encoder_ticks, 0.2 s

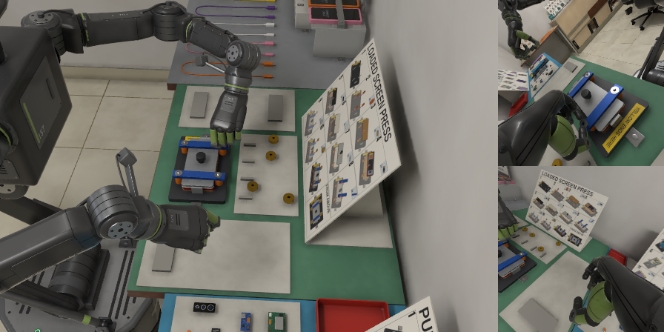R joints 125 76 -112 107 -74 59 -156, 466 -299 152, -8 33 -94, 98 20 -1, 22, tips 16 21 107, 17 73 108, 6 43 74, -10 40 66, -21 39 60. L joints 84 27 -77 76 114 -79 -60, 498 50 50, 0 0 -100, 29 96 0, 6, tips 17 -29 107, 19 -56 108, 7 -44 68, -10 -41 60, -22 -40 54. Torso joints 296. Base. Camera 607 -860 934, -3 69 -73, 100 6 1
3474,2918,771,3266,1202,2716,277,22,16,21,107,17,73,108,6,43,74,-10,40,66,-21,39,60,3001,2359,1169,2912,3346,1151,1360,6,17,-29,107,19,-56,108,7,-44,68,-10,-41,60,-22,-40,54,296,0,0,2048

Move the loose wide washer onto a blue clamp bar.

3474,2918,771,3266,1202,2716,277,22,16,21,106,17,73,108,6,44,74,-10,40,66,-21,39,60,2997,2359,1169,2910,3344,1152,1357,3,18,-30,106,20,-53,106,6,-44,68,-10,-41,60,-21,-40,54,296,0,0,2048
